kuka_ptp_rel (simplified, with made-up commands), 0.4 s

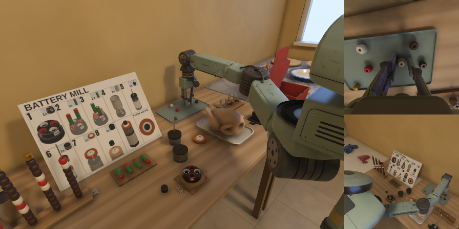R joints 50 96 -87 54 -87 96 -166, 842 -261 26, 0 0 -100, -16 -99 0, 28. Torso joints 579. Base. Camera 153 421 510, 67 -55 -50, -65 -75 -5

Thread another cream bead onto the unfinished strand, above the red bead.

GRIP(15.2)
